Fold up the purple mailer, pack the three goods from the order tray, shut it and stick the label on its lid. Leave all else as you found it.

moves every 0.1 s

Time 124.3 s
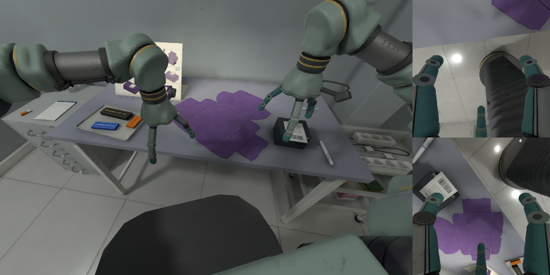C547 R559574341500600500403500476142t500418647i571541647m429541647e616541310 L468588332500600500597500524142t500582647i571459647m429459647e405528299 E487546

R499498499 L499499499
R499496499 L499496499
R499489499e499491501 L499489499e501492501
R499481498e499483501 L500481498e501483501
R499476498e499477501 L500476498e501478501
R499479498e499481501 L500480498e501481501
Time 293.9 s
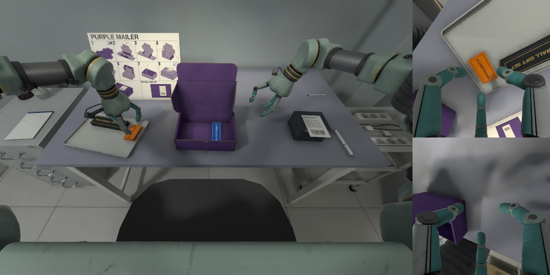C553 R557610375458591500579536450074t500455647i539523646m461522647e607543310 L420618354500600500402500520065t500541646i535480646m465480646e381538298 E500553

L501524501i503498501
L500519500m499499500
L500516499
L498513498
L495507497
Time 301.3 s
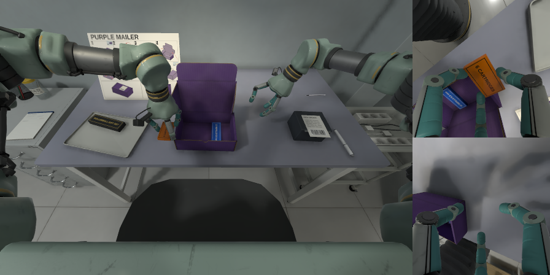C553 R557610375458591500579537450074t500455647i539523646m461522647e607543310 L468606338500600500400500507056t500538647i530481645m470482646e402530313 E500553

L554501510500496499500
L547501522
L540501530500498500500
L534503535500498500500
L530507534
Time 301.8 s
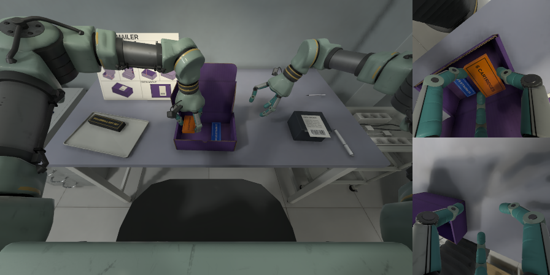C553 R557610375458591500579537450074t500455647i539523646m461522647e607543310 L487607349499600499400499503056t500539647i530482645m470482646e422532322 E500553

L521521525501499499500
L511534514
L503546504i497509499m502508499
L500547500
L499540499e506527503
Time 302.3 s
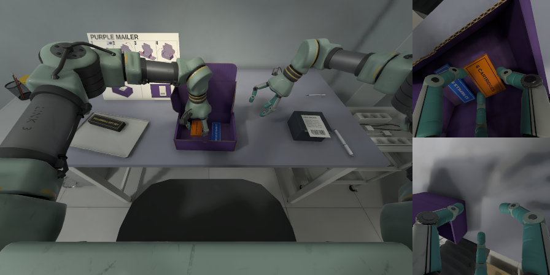C553 R557610375458591500579537450074t500455647i539523646m461522647e607543310 L492623354500600500400500503057t500539647i531482646m470482646e430543325 E500553

L499529499e506518502
L499516499e504510501
hold
hold
hold
hold
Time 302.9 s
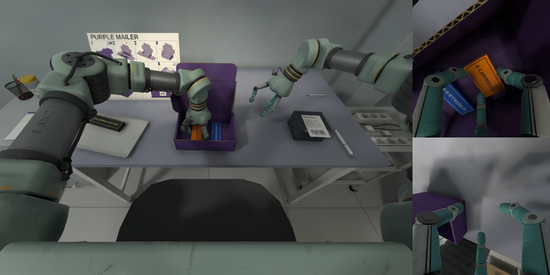C553 R557610375458591500579537450074t500455647i539523646m461522647e607543310 L492629354500600500400500503057t500539647i531482646m470482646e431548325 E500553

hold
hold
L498498499
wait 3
Lt500491498i497506499m502505499
Lt500497500i499502500m501502500
Lt500501500i501500500m499500500
Lt500502500i502499500m498499500
Lt500503500i503499500m497498500
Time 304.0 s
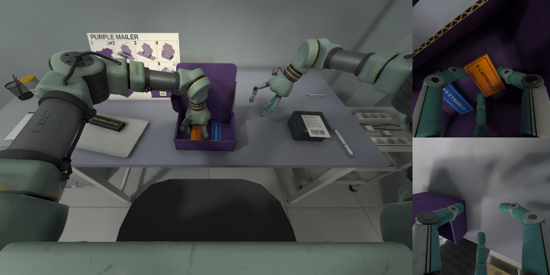C553 R557610375458591500579537450074t500455647i539523646m461522647e607543310 L491629354500600500400500503060t500541647i531481646m469482646e431547325 E500553

Lt500503500i504498500m496498500
Lt500508499i509496500m491495500
Lt500505499
hold
hold
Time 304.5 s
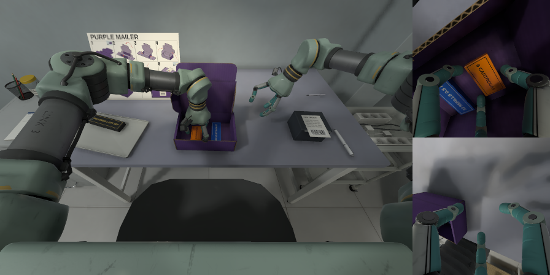C553 R557610375458591500579537450074t500455647i539523646m461522647e607543310 L491629354500600500400500503077t500548646i540477646m461477646e431547325 E500553

L499496499
L499482499
L499464498
L497448494
L494443488500501500500
